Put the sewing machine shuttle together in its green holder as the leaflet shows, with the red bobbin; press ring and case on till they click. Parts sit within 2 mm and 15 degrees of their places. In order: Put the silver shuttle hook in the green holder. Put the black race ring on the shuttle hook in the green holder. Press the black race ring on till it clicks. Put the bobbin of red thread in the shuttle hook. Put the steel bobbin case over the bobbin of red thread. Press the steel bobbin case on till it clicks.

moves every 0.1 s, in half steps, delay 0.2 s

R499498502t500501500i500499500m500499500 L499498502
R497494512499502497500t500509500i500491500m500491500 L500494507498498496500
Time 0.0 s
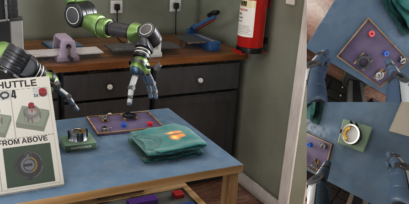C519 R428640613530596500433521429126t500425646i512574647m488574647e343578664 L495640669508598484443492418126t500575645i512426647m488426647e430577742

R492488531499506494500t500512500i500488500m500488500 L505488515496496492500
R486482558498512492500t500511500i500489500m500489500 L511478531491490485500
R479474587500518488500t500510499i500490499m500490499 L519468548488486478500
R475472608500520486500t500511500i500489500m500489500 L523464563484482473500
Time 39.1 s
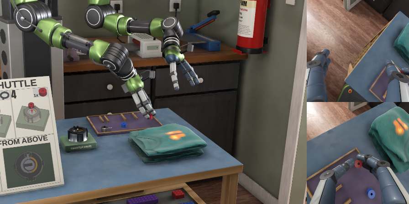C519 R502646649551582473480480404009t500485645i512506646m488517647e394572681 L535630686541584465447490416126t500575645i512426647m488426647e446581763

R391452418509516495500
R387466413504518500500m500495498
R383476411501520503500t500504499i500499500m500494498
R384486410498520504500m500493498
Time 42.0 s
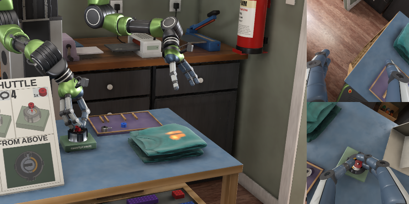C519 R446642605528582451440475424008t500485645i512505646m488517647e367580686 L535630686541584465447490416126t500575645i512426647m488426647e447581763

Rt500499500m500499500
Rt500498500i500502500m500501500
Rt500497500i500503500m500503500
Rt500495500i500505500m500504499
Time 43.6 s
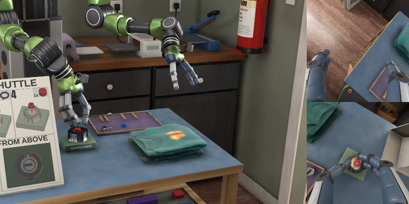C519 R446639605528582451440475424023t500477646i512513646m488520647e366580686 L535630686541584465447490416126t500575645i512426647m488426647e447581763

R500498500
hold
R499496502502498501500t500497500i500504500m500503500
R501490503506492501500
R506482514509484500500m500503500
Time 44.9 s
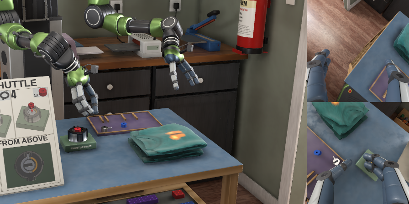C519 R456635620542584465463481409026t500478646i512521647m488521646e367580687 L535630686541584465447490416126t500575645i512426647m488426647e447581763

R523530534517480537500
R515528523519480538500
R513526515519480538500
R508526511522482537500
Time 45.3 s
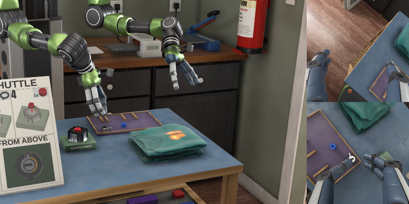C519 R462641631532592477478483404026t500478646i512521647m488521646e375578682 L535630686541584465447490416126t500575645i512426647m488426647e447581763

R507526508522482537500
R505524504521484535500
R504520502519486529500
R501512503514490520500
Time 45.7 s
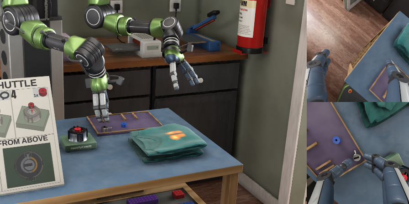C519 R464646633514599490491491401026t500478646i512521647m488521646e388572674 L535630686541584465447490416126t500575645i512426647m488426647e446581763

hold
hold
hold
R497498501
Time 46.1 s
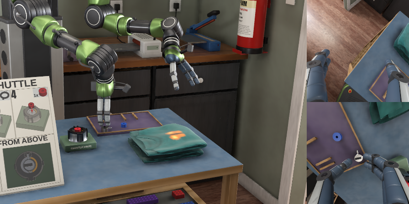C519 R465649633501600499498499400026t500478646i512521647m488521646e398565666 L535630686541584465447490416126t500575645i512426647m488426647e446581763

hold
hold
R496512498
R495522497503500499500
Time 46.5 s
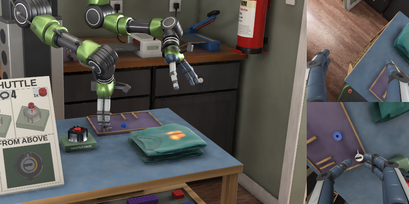C519 R464648634500600499499499400026t500478646i512521647m488521646e399565666 L535630686541584465447490416126t500575645i512426647m488426647e446581763

R495524497
R496520500
R498510508
R499504515
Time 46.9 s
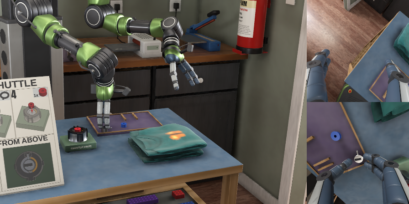C519 R464651633500600500499500400026t500478646i512521647m488521646e400564665 L535630686541584465447490416126t500575645i512426647m488426647e446581763

R498500521
R497498523
R497498525
R497500523
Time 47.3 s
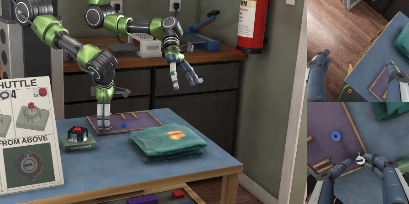C519 R464653635500600501499501400026t500478646i512521647m488521646e400564665 L535630686541584465447490416126t500575645i512426647m488426647e446581763

hold
R499498506
R497498501
hold
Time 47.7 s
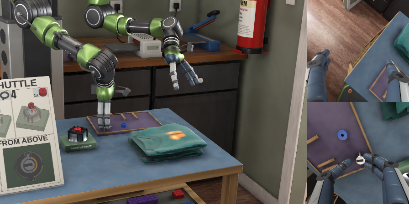C519 R464653638500600500499500400026t500478646i512521647m488521646e398566668 L535630686541584465447490416126t500575645i512426647m488426647e446581763

hold
R497502496499504502500
R496504494497508501500
R496506494497510501500
R497506496
R496504498
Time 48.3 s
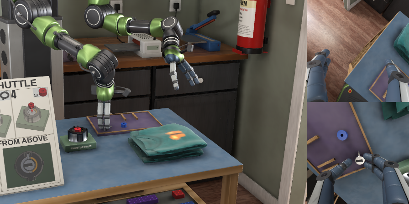C519 R464653638500600500497500400026t500478646i512521647m488521646e399566667 L535630686541584465447490416126t500575645i512426647m488426647e446581763

R498502499
hold
hold
hold
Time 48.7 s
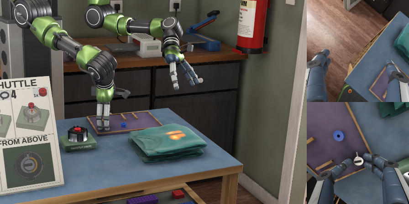C519 R464654637500600499494499400026t500478646i512521647m488521646e398566667 L535630686541584465447490416126t500575645i512426647m488426647e446581763

Rt500506500i500495500m500495500
hold
Rt500506500i500495500
Ri500495500m500495500
Rt500502499i500499500m500499500
Rt500505498i500497499m500498499
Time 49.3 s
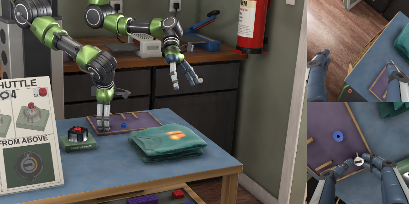C519 R464654637500600499494499400018t500483646i512518647m488518647e399565667 L535630686541584465447490416126t500575645i512426647m488426647e446581763

Rt500508497i500495498m500496498
hold
R497496501
R497492501t500506498
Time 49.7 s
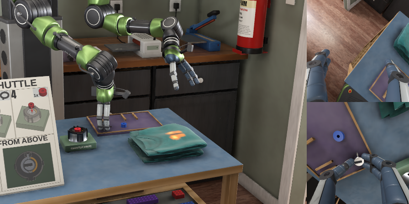C519 R464654637500600499494499400016t500484646i512517647m488517646e399565667 L535630686541584465447490416126t500575645i512426647m488426647e446581763

R497486501
R497478501
R497474501
R496470503
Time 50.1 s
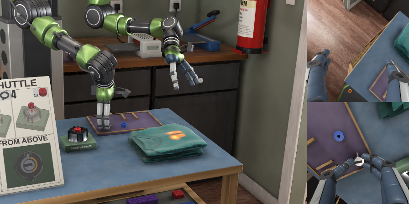C519 R464653637500600499494499400016t500484646i512517647m488517646e398566668 L535630686541584465447490416126t500575645i512426647m488426647e446581763

R497474501
R497482501
hold
R497496501
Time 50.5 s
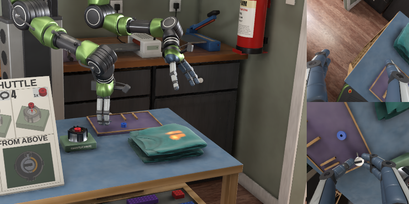C519 R464649637500600499494499400016t500484646i512517647m488517646e397567669 L535630686541584465447490416126t500575645i512426647m488426647e446581763

hold
hold
R497494501498494495500
R497488501495488491500
R495480502490478484500
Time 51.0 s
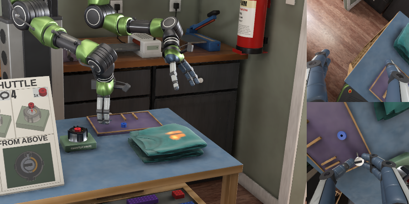C519 R464648637500600499494499400016t500484646i512517647m488517646e396567669 L535630686541584465447490416126t500575645i512426647m488426647e446581763

R493476501486468478500
R492472498481464475500
R489472495479460474500
R488474492477460475500
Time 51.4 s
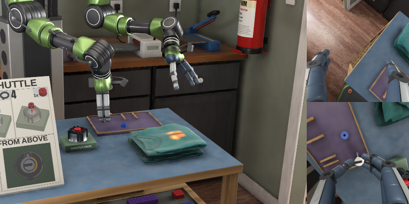C519 R464645637509599495506494400016t500484646i512517647m488517646e392570672 L535630686541584465447490416126t500575645i512426647m488426647e446581763

R487474491475460479500
R486476488472462480500
R486476487471462481500
R484476483469462482500
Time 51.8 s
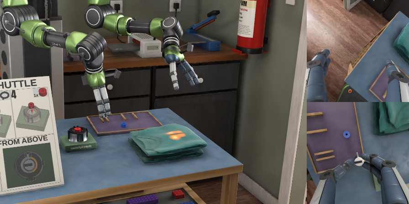C519 R463641635525596486526479406016t500484646i512517647m488517646e385574677 L535630686541584465447490416126t500575645i512426647m488426647e446581763

R481476480467462486500
R479478474465462490500
R477478469465462494500
R473480460465462498500
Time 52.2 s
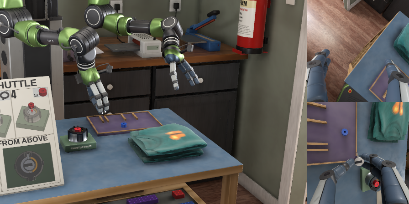C519 R461638632537590476542461418016t500484646i512517647m488517646e379577682 L535630686541584465447490416126t500575645i512426647m488426647e446581763

R467482453466462506500
R463486444467464513500
R463488439469464518500
R461494439473464523500i500494498m500495499
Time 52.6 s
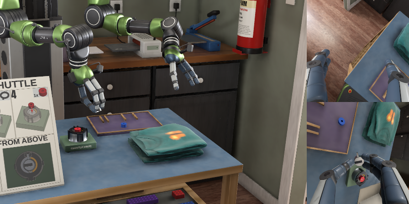C519 R457634625544584469558447438016t500484646i512517647m488517646e374578685 L535630686541584465447490416126t500575645i512426647m488426647e447581763

R462496441476462526500
R467500446483462530500
R472502453489462532500
R476504462497462534500
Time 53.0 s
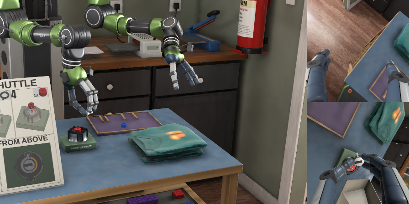C519 R451634615541585465575447460016t500484646i512517647m488517647e375578683 L535630686541584465447490416126t500575645i512426647m488426647e447581763

R482504469501462534500
R484506474506462534500
R487504476508462533500
R490506479511462532500
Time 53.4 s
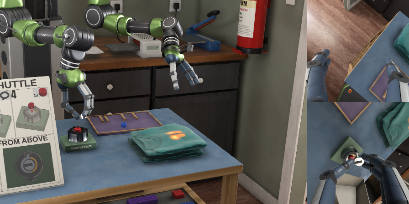C519 R447635609532590471590462478016t500484646i512517647m488517647e379576679 L535630686541584465447490416126t500575645i512426647m488426647e447581763

R490506484512460530500
R493506488515460529500
R495506488518460527500
R496506489519460525500
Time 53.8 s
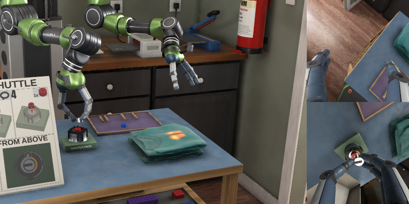C519 R445636606520596483598479497016t500484646i512517647m488517647e386573673 L535630686541584465447490416126t500575645i512426647m488426647e446581763

R497506492520460523500
R496506494517466520500
R496504498515472514500
R497502501511482510500
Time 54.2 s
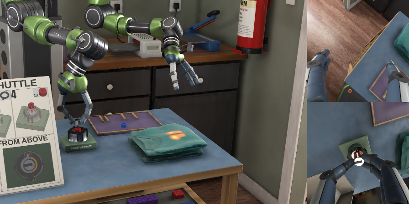C519 R445638604509600496598492518016t500484646i512517647m488517647e392568667 L535630686541584465447490416126t500575645i512426647m488426647e446581763

hold
R497498501
hold
hold
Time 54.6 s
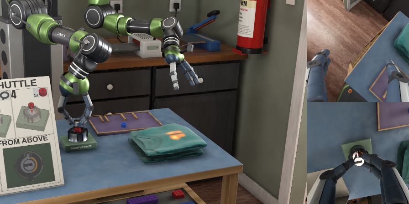C519 R445638604503600503596496527016t500484646i512517647m488517647e396566664 L535630686541584465447490416126t500575645i512426647m488426647e446581763

R500508500496500498500
R500516500
R500522500497500496500
R500520500
R498516499
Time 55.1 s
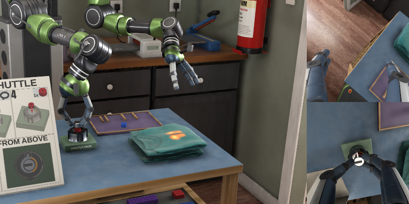C519 R445640604504600502596496527016t500484646i512517647m488517647e396566664 L535630686541584465447490416126t500575645i512426647m488426647e446581763

R497510501
hold
hold
hold
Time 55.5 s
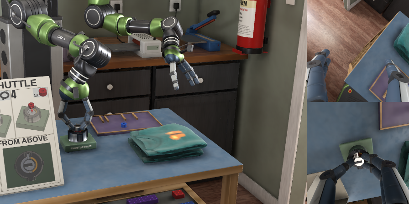C519 R445642604505600501596495527016t500484646i512517647m488517647e396565664 L535630686541584465447490416126t500575645i512426647m488426647e446581763

Rt500504499i500495498m500496498
Rt500501500i500498500m500499500
Rt500499500i500501500m500501500
R497500501t500498500i500502500m500502500
Rt500496500i500503500m500503500
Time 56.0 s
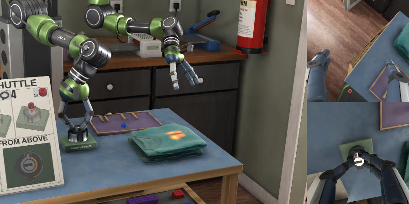C519 R445642604505600501596495527017t500484646i512517647m488517647e396565664 L535630686541584465447490416126t500575645i512426647m488426647e446581763

Ri500503500m500503500
R497500501
Rt500497500i500501500m500501500
Rm500499500
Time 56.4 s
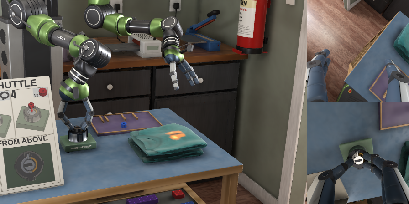C519 R445642604505600501596495527022t500482645i512521647m488521647e396565664 L535630686541584465447490416126t500575645i512426647m488426647e446581763

R497494501t500496501m500499500
R497488501t500497501
R497482501
R497480501i500499500
R499484502t500501500
hold
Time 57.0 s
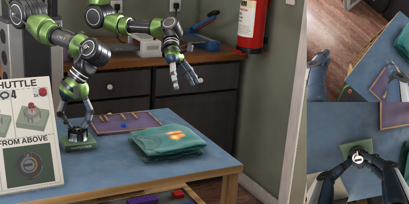C519 R445641604505600501596495527025t500478646i512521647m488520647e396566664 L535630686541584465447490416126t500575645i512426647m488426647e446581763

R499494502
hold
hold
hold
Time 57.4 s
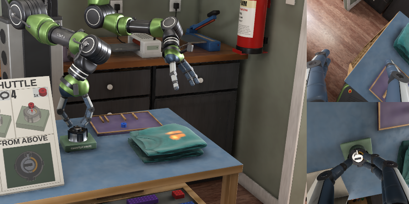C519 R445639604505600501596495527024t500479646i512520647m488520647e395566664 L535630686541584465447490416126t500575645i512426647m488426647e446581763

R513500506498500504500
R529500510497500505500
R539498512496500507500
R537498511496500507500
R523502507
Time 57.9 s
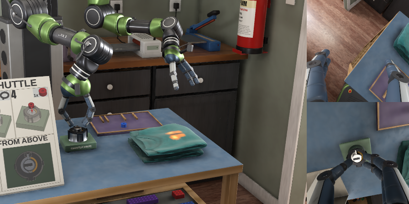C519 R447640604503600501596496527024t500479646i512520647m488520647e397565664 L535630686541584465447490416126t500575645i512426647m488426647e446581763

R511506505
R501510503
R499512502
hold
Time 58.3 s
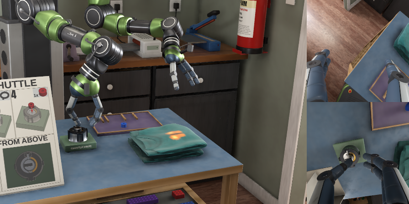C519 R452640606500600499596500527024t500479646i512520647m488520647e402561662 L535630686541584465447490416126t500575645i512426647m488426647e446581763

hold
R497498501
R497492501
R497490501
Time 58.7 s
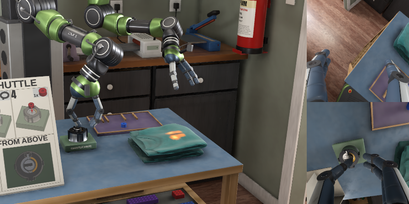C519 R452641606500600499596500527024t500479646i512520647m488520647e403560662 L535630686541584464447490416126t500575645i512426647m488426647e446581763

Rt500500499i500500499
hold
R496496503500500500500
hold
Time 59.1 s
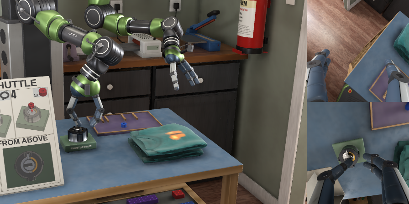C519 R452640606500600499596500527024t500479646i512520647m488520647e403561662 L535630685541584465447490416126t500575645i512426647m488426647e446581763

hold
R497484501495500496500t500495501i500505501m500505500
R496468503490500488500t500487501i500513501m500513500
R492446507483500480500t500479500i500521500m500521499
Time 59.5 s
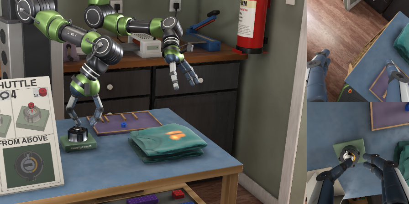C519 R452640606500600499596500527024t500479645i512520646m488520647e403561662 L535630686541584465447490416126t500575645i512426647m488426647e446581763

R485428513477500475500t500476500i500524500m500524500
R476418522472500471500
R467414531470500470500t500491500
R450420547472500471500
